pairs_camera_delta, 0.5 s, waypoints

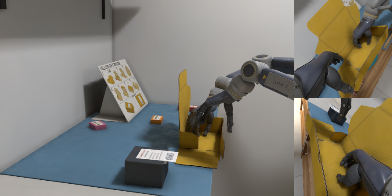R 223 147 1291, -12 98 14, -83 -2 -55, 30, tips 15 25 124, 21 69 125, 4 69 125, -13 70 122, -28 72 109. L 241 93 1093, -7 96 25, 76 22 -62, 90, tips 15 5 124, 21 -99 126, 4 -99 125, -13 -99 122, -28 -99 105. Base. Camera 1253, 1 -98 -21

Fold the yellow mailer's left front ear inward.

R: position x=+1 y=+17 z=+4 rotation rx=+0.0 ry=+0.0 rz=+0.2 grip=+5 thumb thumb_x=+0 thumb_y=-5 thumb_z=+2 middle middle_x=+0 middle_y=+0 middle_z=+0 ring ring_x=+0 ring_y=+0 ring_z=+0 little little_x=+0 little_y=+0 little_z=+0 | L: position x=+76 y=+28 z=-56 rotation rx=+0.4 ry=-1.7 rz=-0.7 grip=+1 thumb thumb_x=+0 thumb_y=+0 thumb_z=+0 index index_x=+0 index_y=+0 index_z=+0 middle middle_x=+0 middle_y=+0 middle_z=+0 ring ring_x=+0 ring_y=+0 ring_z=+0 little little_x=+0 little_y=+0 little_z=+0 | base forward=+0 left=+0 turn_left=+0.0
